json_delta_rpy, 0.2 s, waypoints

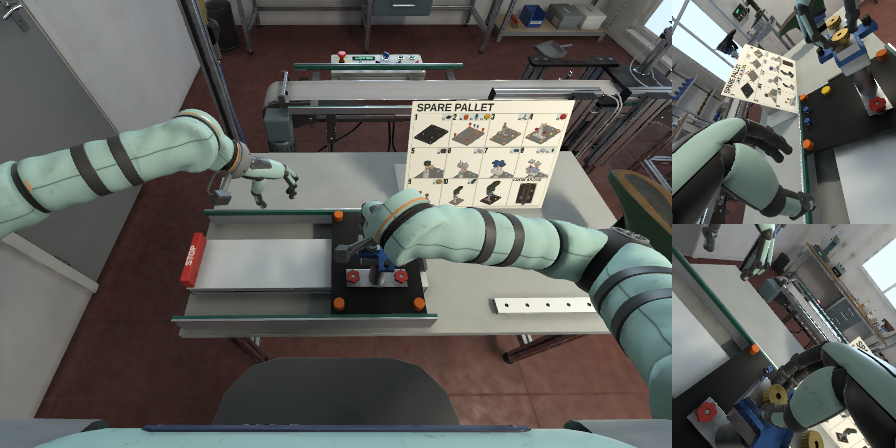R 366 -60 250, 0 0 -100, 100 9 0, 20, tips 13 23 105, 20 55 105, 5 56 106. L 462 122 249, 0 0 -100, -50 87 0, 46, tips 13 -10 105, 20 -68 106, 5 -69 105. Base. Head 0 54. Camera 76 2 718, 57 0 -82, 0 -100 0

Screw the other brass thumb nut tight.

{"right": {"position": {"x": 0.5, "y": -1.0, "z": 1.0}, "rotation": {"roll": 0.1, "pitch": -0.1, "yaw": 27.2}, "grip": 0.30, "thumb": {"thumb_x": 0.0, "thumb_y": -3.1, "thumb_z": 0.0}, "index": {"index_x": 0.0, "index_y": 3.1, "index_z": 0.0}, "middle": {"middle_x": 0.0, "middle_y": 3.1, "middle_z": 0.1}}, "left": {"position": {"x": -0.2, "y": -1.2, "z": 0.3}, "rotation": {"roll": 0.1, "pitch": 0.0, "yaw": 0.0}, "thumb": {"thumb_x": -0.1, "thumb_y": -0.1, "thumb_z": 0.0}, "index": {"index_x": 0.0, "index_y": -0.2, "index_z": 0.0}, "middle": {"middle_x": 0.0, "middle_y": -0.1, "middle_z": 0.0}}}
